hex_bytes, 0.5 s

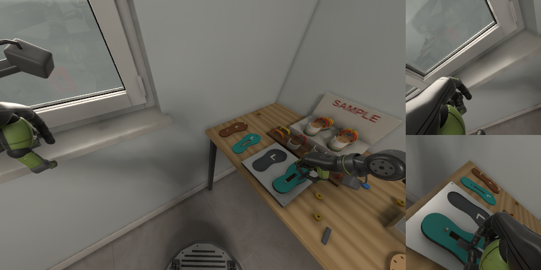R 388 474 266, 1 100 -1, -49 1 87, 3, tips 17 32 107, 19 54 109, 6 46 63, -10 43 55, -22 42 50. L -294 210 165, 0 100 0, 63 0 -78, 38, tips 15 -10 115, 15 -84 116, 6 -44 74, -10 -40 66, -21 -39 59. Base. Head 1 44. Camera 542, 0 70 72, 100 0 0

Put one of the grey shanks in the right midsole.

7EB7EC8097F8806800FFF80080080080080080080080080080080080080080080081681E7F58087FB8009A38008008008008008008008008008008008008008008008348C584F800800
